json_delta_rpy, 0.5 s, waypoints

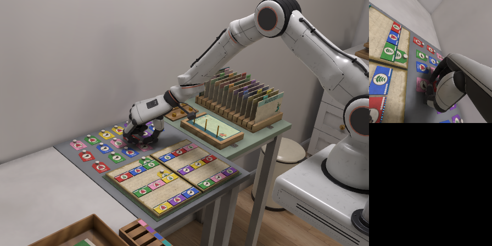R 757 148 4, 21 1 -98, 45 89 11, 3, tips 24 49 155, 25 85 157, 9 61 105, -14 57 94, -30 56 85. Base. Camera -253 1001 825, 60 -64 -48, -69 -72 9

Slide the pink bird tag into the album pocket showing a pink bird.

{"arm": {"position": {"x": -0.1, "y": 0.8, "z": -0.1}, "grip": 0.00, "thumb": {"thumb_x": 0.0, "thumb_y": 6.6, "thumb_z": 0.0}, "index": {"index_x": 0.3, "index_y": -8.6, "index_z": 0.3}, "middle": {"middle_x": 0.0, "middle_y": -0.2, "middle_z": -0.1}, "ring": {"ring_x": -0.1, "ring_y": 0.5, "ring_z": -0.3}, "little": {"little_x": 0.4, "little_y": 0.3, "little_z": -0.5}}, "base": {"forward": -0.1, "left": 0.0, "turn_left": 0.0}}
